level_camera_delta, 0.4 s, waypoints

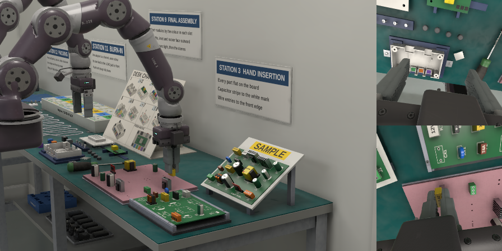R -53 487 1726, 0 100 1, -87 1 -50, 10. L -374 401 2162, 0 100 0, 51 0 -86, 94. Base. Camera 555, 0 21 98, 100 1 0

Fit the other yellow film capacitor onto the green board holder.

R519519445499500500497 L500500500500500500500 B500500500
